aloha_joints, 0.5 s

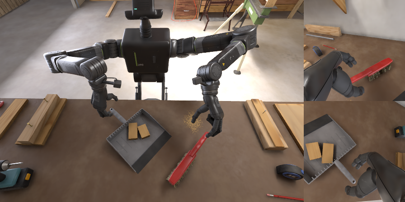R joints 115 38 -85 97 -82 103 -94, 461 -140 146, -42 22 -88, 80 -37 -47, 57, tips 15 11 124, 24 83 125, 6 83 125, -10 40 66, -22 39 59. L joints -37 126 53 110 72 -58 110, 572 256 162, 34 -39 -86, -77 -63 -3, 65, tips 15 -7 125, 24 -87 126, 6 -87 126, -10 -40 66, -22 -39 59. Torso joints 222. Camera 860 79 694, -62 -5 -78, -4 100 -3
[-0.641, 2.198, 0.917, 1.917, 1.255, -1.015, 1.920, 0.68, 0.015, -0.007, 0.125, 0.024, -0.087, 0.126, 0.006, -0.087, 0.126, -0.010, -0.040, 0.066, -0.022, -0.039, 0.059, 2.006, 0.656, -1.477, 1.694, -1.431, 1.796, -1.643, 0.59, 0.015, 0.011, 0.124, 0.024, 0.083, 0.125, 0.006, 0.083, 0.125, -0.010, 0.040, 0.066, -0.022, 0.039, 0.059, 0.222]

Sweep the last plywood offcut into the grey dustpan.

[-0.607, 2.185, 0.930, 1.936, 1.289, -1.049, 1.901, 0.81, 0.015, -0.001, 0.124, 0.024, -0.093, 0.126, 0.006, -0.093, 0.126, -0.010, -0.040, 0.066, -0.021, -0.039, 0.060, 2.082, 0.654, -1.512, 1.678, -1.370, 1.804, -1.652, 0.82, 0.015, 0.000, 0.124, 0.024, 0.093, 0.125, 0.006, 0.093, 0.125, -0.010, 0.040, 0.067, -0.022, 0.039, 0.059, 0.222]
